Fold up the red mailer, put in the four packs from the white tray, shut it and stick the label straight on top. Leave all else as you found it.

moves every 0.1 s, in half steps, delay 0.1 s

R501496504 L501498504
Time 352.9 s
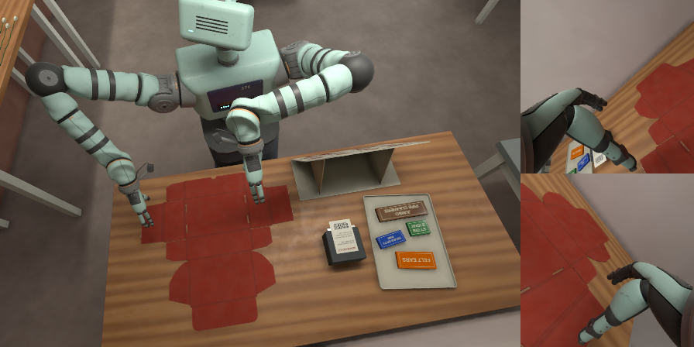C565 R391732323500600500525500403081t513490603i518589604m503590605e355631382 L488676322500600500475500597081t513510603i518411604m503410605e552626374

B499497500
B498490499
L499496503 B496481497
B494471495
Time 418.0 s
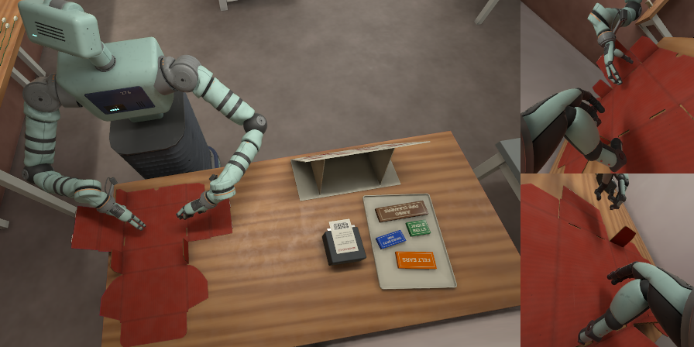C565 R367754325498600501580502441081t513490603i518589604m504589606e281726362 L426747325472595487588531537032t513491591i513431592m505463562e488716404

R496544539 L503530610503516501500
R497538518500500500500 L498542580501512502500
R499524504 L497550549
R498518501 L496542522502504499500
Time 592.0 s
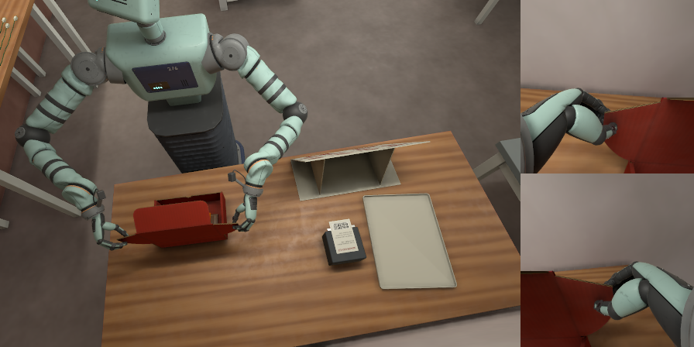C565 R382717294575564482476500403009t513528604i518549605m503549605e301688377 L471717305432564464453500588000t513464601i517454603m503451604e524706406

Ri500495500m500494500 Lt503481490i501513494m500509496
Rt500502500i500496500m500497500 Lt504480490m500509496
Rt501514496i499494497m501497498 Li500514494m500510496
Rt503524491i499488493m501494495
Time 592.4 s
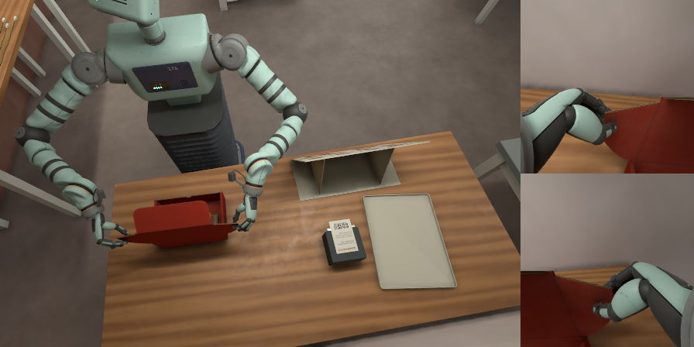C565 R382717294575564482476500403007t512524605i518544605m503544606e301688377 L471717305432564464453500588000t513463601i519455603m504451604e524706406

R500498506501504502500t504529486i499485491m501492494 L497496505500498500500
R502500525501520502500t504525488m500491494 L493498523500480500500
R503500543500540500500m500489494 L486500542500458500500
R509500549499550498500i499485492 L477500547498450501500
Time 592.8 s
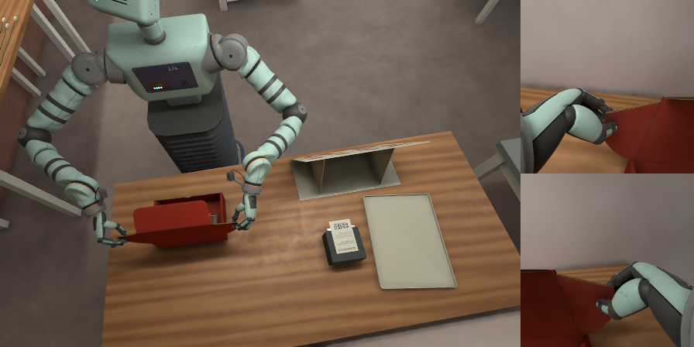C565 R382718296573565477470500405000t512532603i517541603m503544604e301690378 L470718307435565460448500585000t514464602i520455603m504452605e523708407

R518500549496550495500 L469500541497450503500
R531498545493550492500 L459500536494450506500t504479489m501511494
R540500542493550490500e599608515 L449502531490450507500
R548502539490542488500e619614532 L443502524486456509500
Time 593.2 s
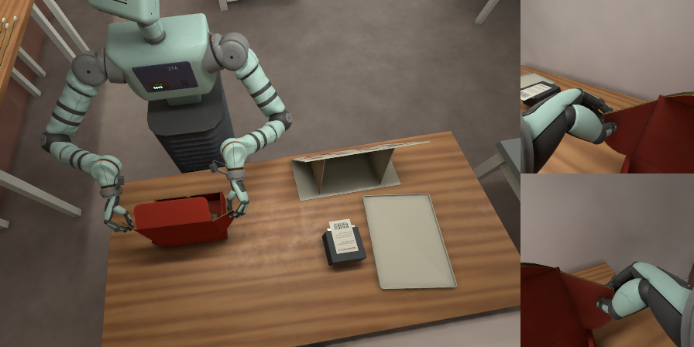C565 R385718305561562450437499422000t513532603i517542604m507543604e310707381 L466718316454562437420500559000t514463602i521455604m504452604e508723410

R553504534486534488500e620598542 L439504519484466509500i496515492m499508497
R557506526486526490500e606570538 L440506510485476507500e410532507
R555508522489516491500i499484491m498492496e586546532 L443510505487484506500t502478488m499505498
R544514526489506491500e551534536 L454518513487494506500
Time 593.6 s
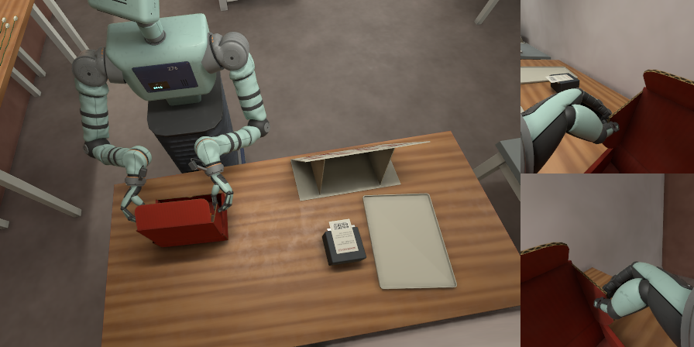C565 R394718311549552430418499443000t515531603i517542604m506542604e334728389 L455718319470552420406500535000t515465603i516454604m504455603e487733412

R533524532489500491500e523528545 L465526523487500506500
R518534538489500491500t500524488m498489494e509528560 L477536533487500506500
R507542542489502491500t501525487m498490494e504530572 L487542538485500507500
R497550539491504492500e503528577 L496550539488496508500e500520561
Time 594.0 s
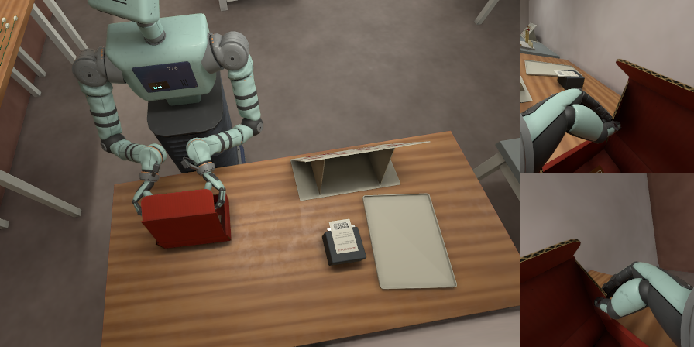C565 R398723317546542422414499449001t515532603i518545605m507545605e341735400 L449723324475543413404502528003t518465603i513448605m503452604e483736417

R488554535494506494500e506524578 L503554537492494507500e488518562
R481556527494510494500e507518569 L509554529493490504500i503520492m501509496
R481552519494512495500i498484492m498491496e503510549 L514548523492488502500e490508543
R485534511 L509530514e489506531
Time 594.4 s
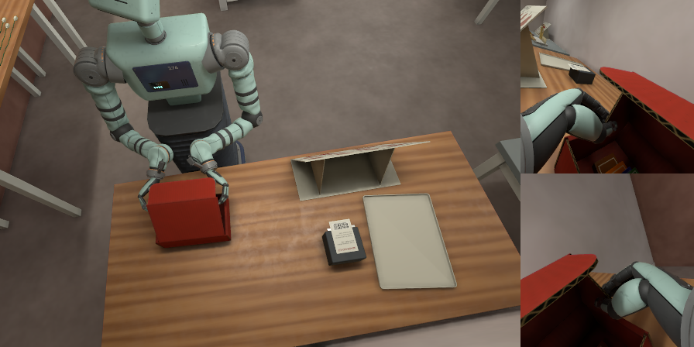C565 R395733324541534415410499456000t515532603i518542604m506543604e344740416 L451734331482535408402501520000t515462601i515451604m503453604e482740429

L499510504499500503500t503480489i501515493e495502512
R496506501502500499500
hold
Rt502527486m498494497
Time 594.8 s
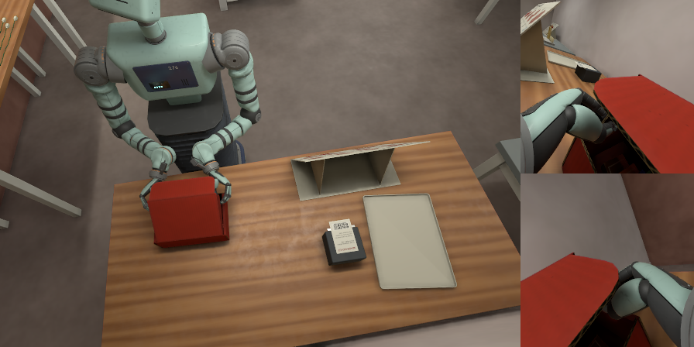C565 R394737326538532413409499459000t515531603i518541604m506542604e344741419 L452738333484532407401500517000t514463602i514453604m503453604e480741433

Lt505479488i503514494
hold
hold
L497496499500500500500i499515493m501508496
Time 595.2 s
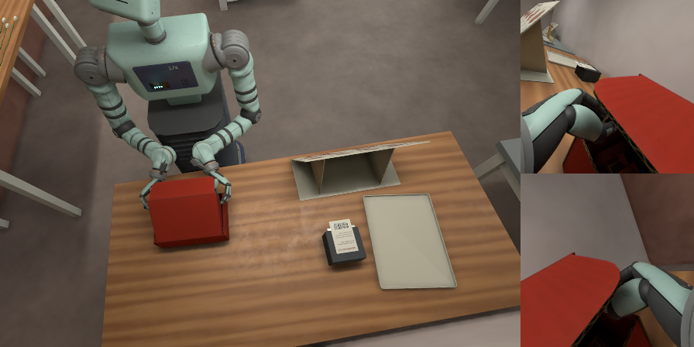C565 R394738326538532413408499460000t515531603i518542604m503541604e344741419 L452738333484533407401500517000t516463602i518453604m503453604e480741433

R498502501
hold
hold
Rt501515494i499493496m501497498 Lt504479488i498516492
Rt500499500i500499500m500499500
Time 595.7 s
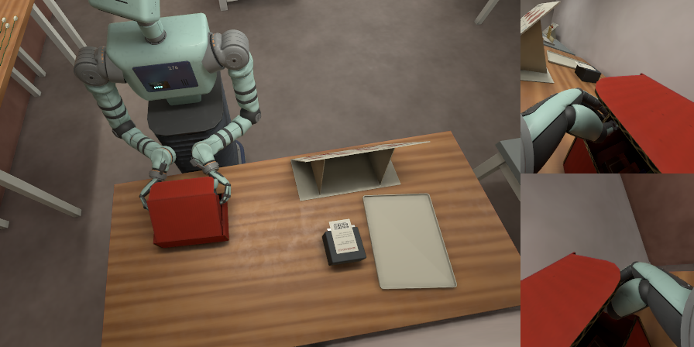C565 R394738326538532413408499460000t515531603i518542604m503541604e344741419 L452738333484532407401500517000t517464602i519453604m503454604e480741433

Ri500501500m500501500
Rt500499500i500502500m499502500 Lt506479488i502513495
Rt499500499i500503500m500503500
Rt499499499i500503500m500504500 Lt505477487i502514494m501509495
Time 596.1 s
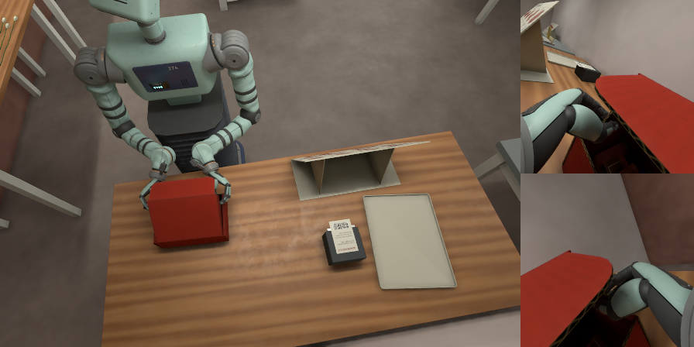C565 R393738325538532414409500459002t516528604i519543604m503542604e344741419 L452738333484533407401500517000t516463602i514453604m503454604e480741433

Rt498492500i500510501m500512501 Li501516493
Rt497488501i500513501m500513501
Rt498491501i499511501m501511501
Rt499498501m501506501
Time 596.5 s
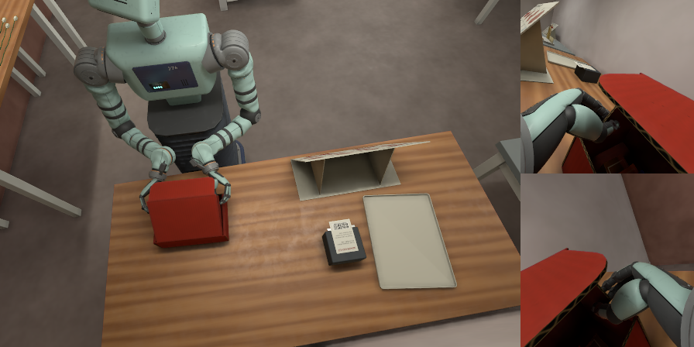C565 R393738325539533414409500459018t514522604i519552605m502552604e344741419 L452738333484533407401500517000t517463602i515453604m503454604e480741433

hold
Ri500501500
hold
hold
R499496504 Lt505477487m501510495
